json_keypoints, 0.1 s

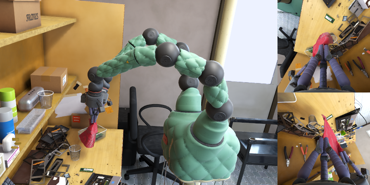R 569 -147 222, 26 53 -81, -95 30 -10, 2. L 579 -25 267, 4 -8 -100, 67 74 -3, 3. Camera 593 1061 829, -20 -92 -35, -98 18 8
{"right": {"points": [538.1, -210.9, 319.2, 579.3, -150.0, 223.6, 558.3, -143.4, 221.3]}, "left": {"points": [574.3, -16.0, 386.6, 586.5, -16.9, 266.7, 571.0, -34.0, 267.5]}}

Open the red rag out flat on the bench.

{"right": {"points": [558.1, -207.0, 330.8, 584.8, -158.8, 223.8, 565.0, -157.0, 221.5]}, "left": {"points": [579.5, -5.6, 359.9, 599.1, -19.7, 242.0, 581.2, -28.7, 241.8]}}
